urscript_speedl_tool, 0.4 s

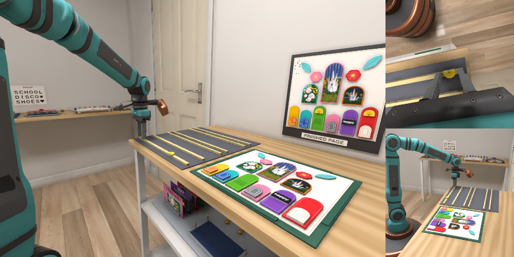R -241 223 825, 0 100 0, -62 0 78, 40. Base. Camera 249, 0 23 97, 100 -1 0

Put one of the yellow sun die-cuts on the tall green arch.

speedl(in_tool([0.001, 0.000, 0.003, 0.00, 0.00, 0.00]), a=5)
rq_move(162)
set_base([0.000, 0.000, 0.000])
